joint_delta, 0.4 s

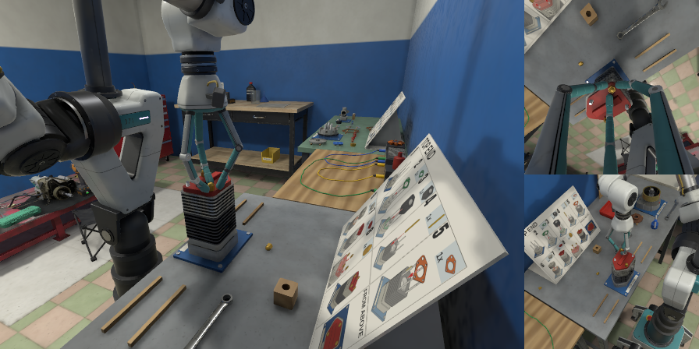R joints 142 35 -109 124 -54 79 57, 327 -46 187, 0 1 -100, -92 -38 0, 20, tips 0 -15 200, 13 8 200, -18 5 200. Torso joints 261. Camera 611 -451 392, -37 86 -36, 92 39 -2

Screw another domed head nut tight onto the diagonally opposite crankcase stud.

R435504582489476559124501t500500500i500500500m504506501 T499
